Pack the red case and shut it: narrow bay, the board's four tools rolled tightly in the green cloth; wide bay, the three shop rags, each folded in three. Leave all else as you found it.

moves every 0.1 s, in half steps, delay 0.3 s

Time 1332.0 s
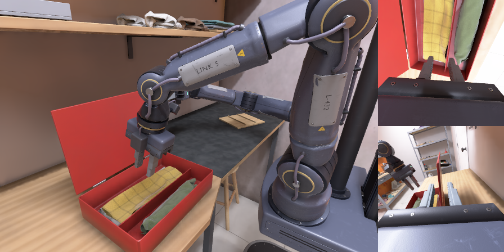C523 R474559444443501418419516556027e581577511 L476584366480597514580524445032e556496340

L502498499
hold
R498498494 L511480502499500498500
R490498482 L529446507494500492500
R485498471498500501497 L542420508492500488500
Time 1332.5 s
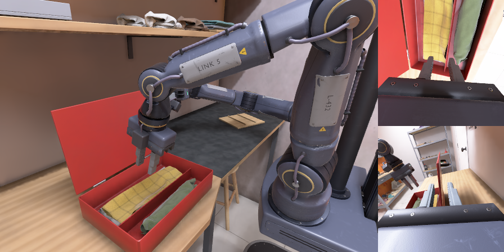C523 R473559444443501418419516556027e581577511 L476584366480597513580524445032e557496339

R483498471 L544412509490500485500
R482500469500500500500 L537412516488500482500
R481500472500500500495 L522414526484500477500
R483498471500500500496 L511414534482500473500
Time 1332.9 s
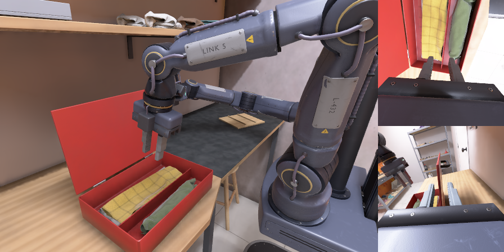C523 R471559440443500418419516556027e578576509 L482572367486599510582517445032e561496335

R483498471 L504410538479502468500
R487498477 L504432531483502475500
R497498488501500502500 L503466519491500487500
R504496495502500503500
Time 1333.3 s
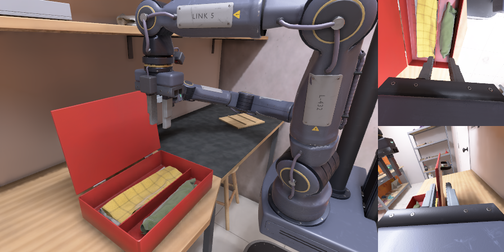C523 R466559434444500417418516556020e573576505 L485554373503600498583497444032e557495339

R508496497
R511496495503500505497
R516496492506500508500
R524496486508500512500
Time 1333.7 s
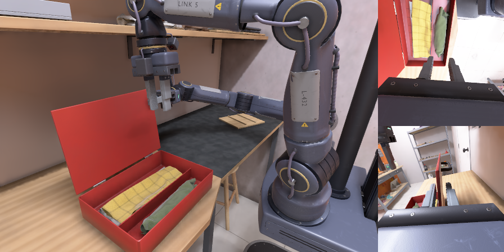C523 R465559431444500417418515556020e571575503 L485547376511599492582486444032e550496348

R531496482511500517500
R536496478513500520500
R541496475516500523500
R541500475516500523500
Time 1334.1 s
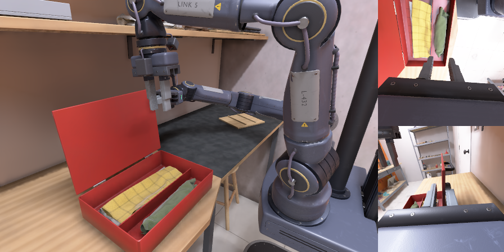C523 R469558429443500418418507556017e573576505 L485547376511599492582486444032e550496348

R541502472516498523500
R541506472517500525500
R540508473517500525500
R541512475516500523500
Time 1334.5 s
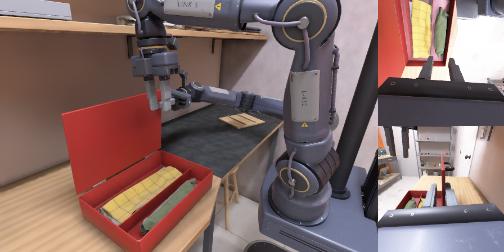C523 R476558424443500418418487556017e576576508 L485547376511599492582486444032e550496348

R539514476516498523500
R540516473516498523500
R538516474516500523500
R536518475516500523500
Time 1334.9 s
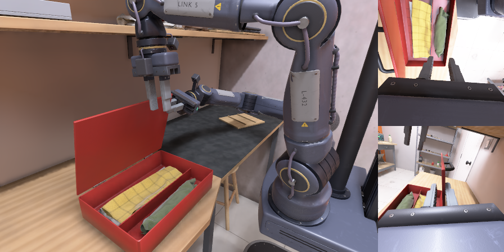C523 R484560418443500418422467553017e580577511 L485547376511599492582486444032e550496348

R536520478517500525500
R534524479516500523500
R532524479515500522500
R527522482513500520500
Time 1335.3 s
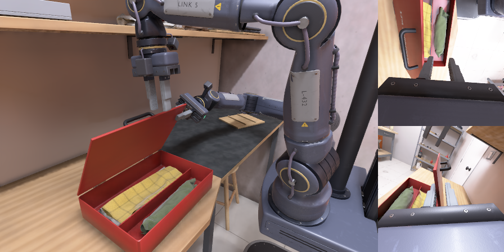C523 R491564414444500417428450549017e582579512 L485547376511599492582486444032e550496348

R524520486512500518500
R521518488510500515500
R519516489509500513500
R513512491507500510500
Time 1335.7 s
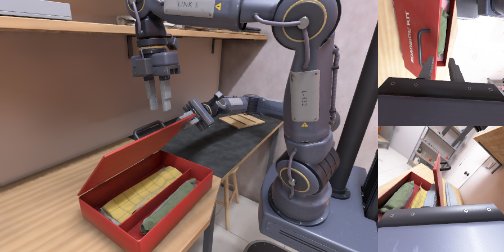C523 R498570409443500418439433542017e584581514 L485547376511599492582486444032e550496348

R510508493504500507500
R505504497502500503500
R504502499
hold
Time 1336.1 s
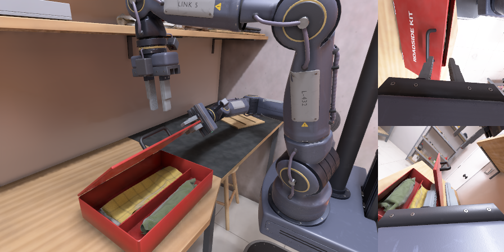C523 R501573407443500418445426538017e585582514 L485547376511599492582486444032e550496348

hold
hold
L493516504
L485534510e487504523
L480542513
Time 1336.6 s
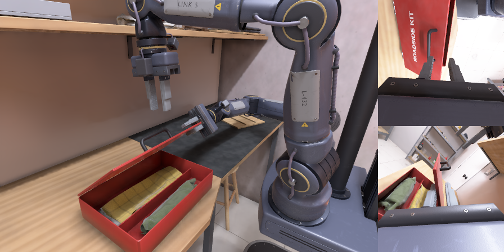C523 R501574407443500418446425537017e585582514 L485547376511599492582486444032e550496348

L481542515
L485540513
R502498499 L490538509
L496532505
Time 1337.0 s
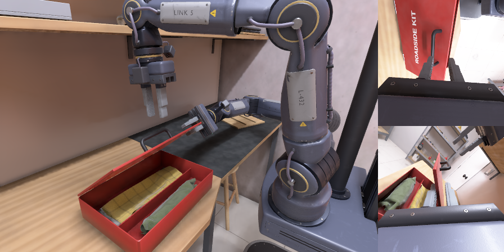C523 R501574407443500418446425537018e585582514 L483553378511599492582486444032e548496351

L502528499
L503526498
L506526498500500500497
L506526498
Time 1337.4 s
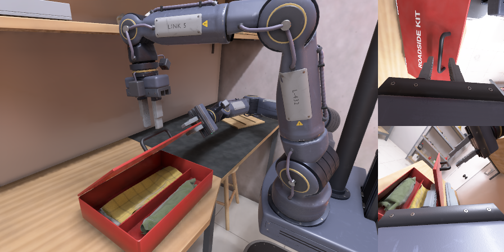C523 R501574407443500418446425537018e585582514 L480561380511599492582486444032e545497354

L506524498
L503514498
hold
hold
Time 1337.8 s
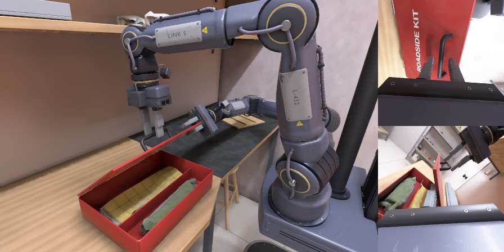C523 R501574407443500418446425537017e585582514 L480567379512599492582486444032e545497354

L503498501500500500495
hold
L503498501500500500496
hold
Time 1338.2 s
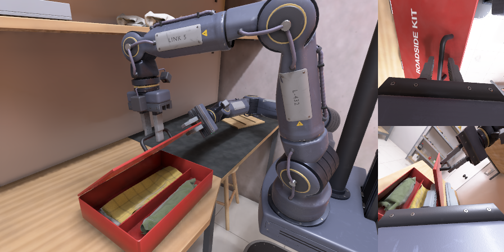C523 R501574407443500418446425537017e585582514 L481569379512599492582486444029e545497354

L502498499501500502495
hold
L503500501500500500495
L503500501
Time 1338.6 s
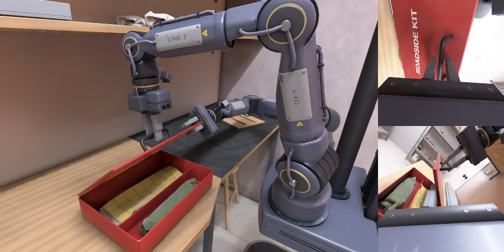C523 R501574407443500418446425537017e585582514 L481569379512599492582486444020e545497354

hold
L502498499500500500497
hold
hold
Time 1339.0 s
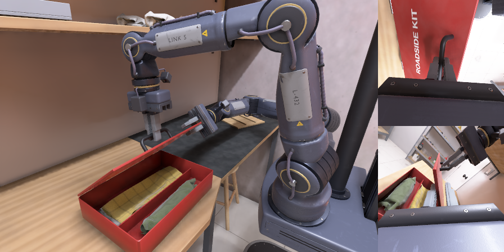C523 R501574407443500418446425537018e585582514 L481570379512599492582486444010e545497354

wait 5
R504500502501500502504
R508500504501500502508
R511502505501500502500
R511502505501500502511
R516500516
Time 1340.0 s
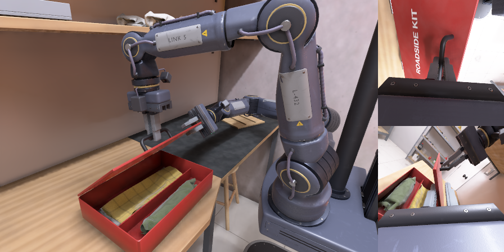C523 R501574407443500418446424537017e585582514 L481570379512599492582486444010e545497354

R522498529
R527498537
R529498536501498502505
R528498539501500502500
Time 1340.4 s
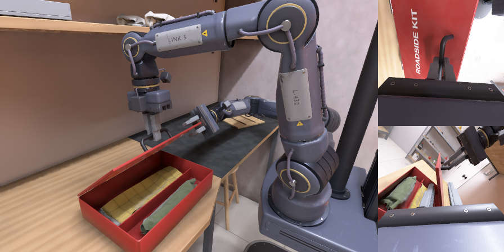C523 R503574409443500418447424537028e588583516 L481570379512599492582486444010e545497354

R527498537500502500506
R530496538499506498500 L505502497502500503500
R530492538498510497506 L510508493504500507500
R528488539497516495500 L515514490508500512500
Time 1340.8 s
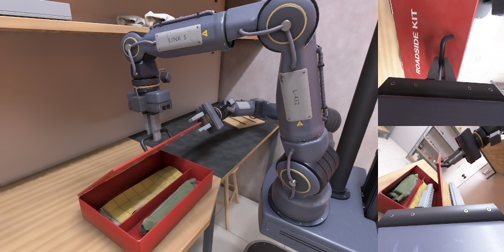C523 R509574417443500418447423536033e596588520 L481570379512599492582486444010e545497354

R527488537497520495507 L518520488510500515500
R528488539495522496500 L522526485512500518500
R528488539494522494507 L522528485512500518500
R528490539494520494500 L520530487512500518500
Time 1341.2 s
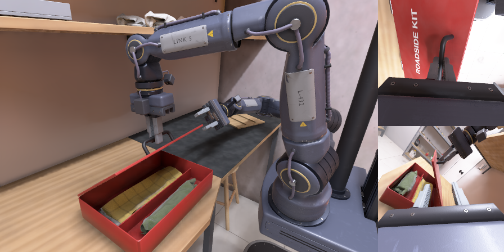C523 R514573425438500422448425541045e607583525 L482571378507600495582491444010e548496350

R530488540495520496507 L520530487513500520500
R530488540495522496500 L518534488513500520500
R528486539495522496507 L517534489513500520500
R528486539495522496500 L515534490513500520500
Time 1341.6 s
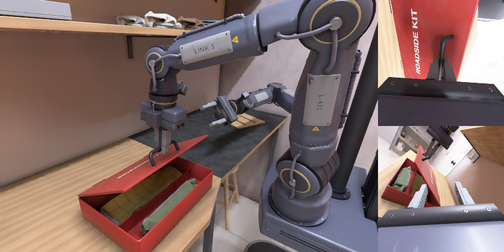C523 R520571434426500433453429552059e620567527 L486578375494600504582508444010e557496340

R528488539493520497507 L513532491512500518500
R530488540493522497500 L512532492511500517500
R527488540493520497500 L510530493511500517500
R517492525496512498500 L508526494510500515500
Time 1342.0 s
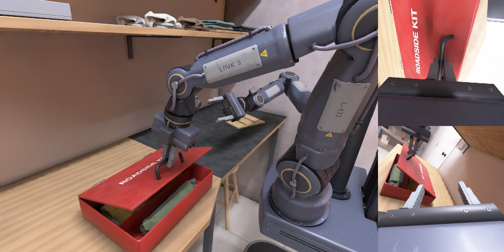C523 R526568442416500445459432561073e632553526 L490585373479597514580525446010e565497331

L507524496509500513500
L507524496509502510500
L505522497508502512500
L505518497507500510500
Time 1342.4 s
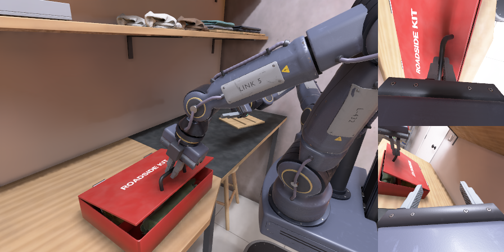C523 R531566450410500457467436569080e643545522 L492592372467592522576540448010e570498327

L503514498506500508500
L503512498503500505500
L503510498503500505500
L502506499
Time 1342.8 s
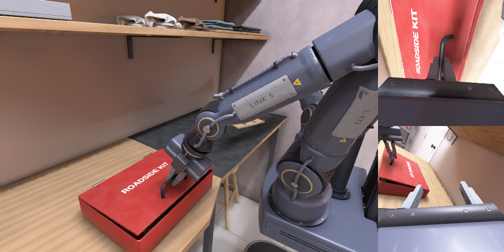C523 R531566450410500457467436569080e643545522 L493597371459587528572549451010e572499325

L502504499501500502500
hold
hold
hold
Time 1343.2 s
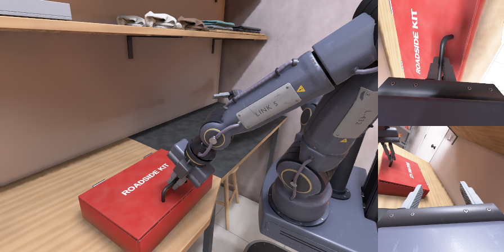C523 R531566450410500457467436569080e643545522 L493599371456585530570553452010e571499325

hold
hold
R501500497 L502500499
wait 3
L502498499500500500495
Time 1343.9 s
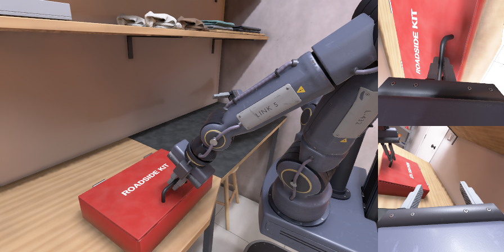C523 R531566450410500457467436569080e643545522 L493600371456585530570553453010e571499325

L502498499500500500510
L502498499500500500509
L502498499500500500518
hold
L502496499500500500516
L508486494
L514474488500500500512
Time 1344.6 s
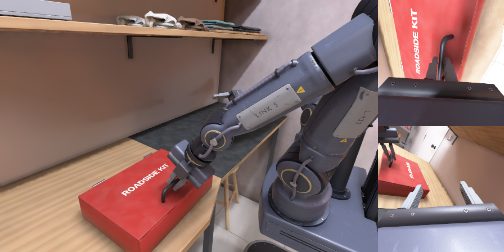C523 R531566450410500457467436569080e643544522 L493600371456585530570553453019e571499325

L519466485
L518466488500500500503
L515464487499500498500
R502498499 L509464484498500497509
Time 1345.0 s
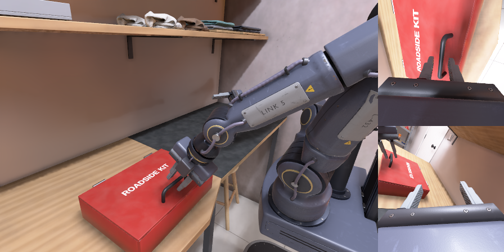C523 R531566450410500457467436569080e642545522 L495596369456585530570553453031e575500323

L498462482497500495500
L490458478494500492509
L484456477493500490500
L482456476492500488510
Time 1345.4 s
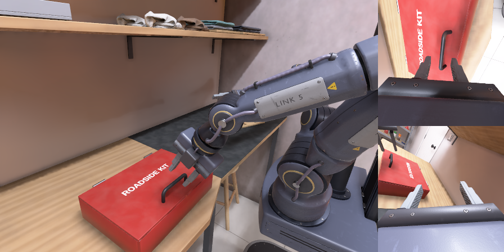C523 R531566450410500457467436569080e643545522 L497589366457586529571552452043e584503318

L482456476492500488500
L480456475493502490509
L480456475493500490500
L480456475492500488509
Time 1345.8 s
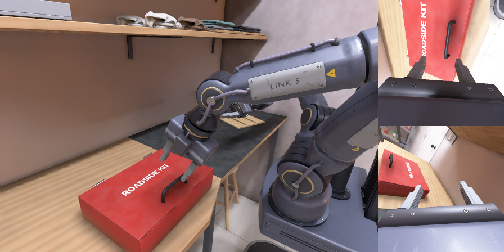C523 R531566449410500457467436569080e643544522 L494581362463589525574545450062e584503317

L480454475492500488500
L483460478493500490500
L490474485
hold
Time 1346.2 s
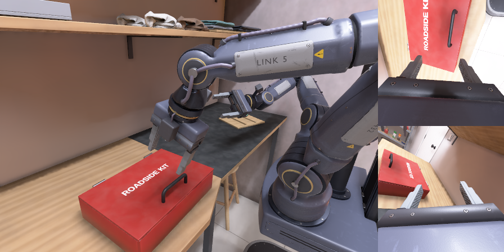C523 R531566450410500457467436569080e643544522 L489571356471594520577535447080e580502320

hold
hold
hold
hold
